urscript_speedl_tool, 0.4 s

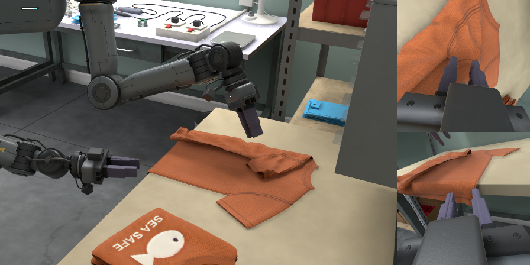R -143 621 953, 100 0 -3, -3 0 -100, 29. L 164 530 1001, 39 83 -40, 27 -52 -81, 24. Base. Camera 1366, 2 47 88, 100 -4 0

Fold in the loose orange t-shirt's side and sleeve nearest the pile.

speedl(in_tool([-0.003, 0.000, 0.000, -0.08, 0.00, 0.00]), a=5) # right
rq_move(177) # right
speedl(in_tool([-0.025, 0.047, 0.024, 0.12, 0.04, 0.01]), a=5) # left
rq_move(190) # left
set_base([0.000, 0.000, 0.000])
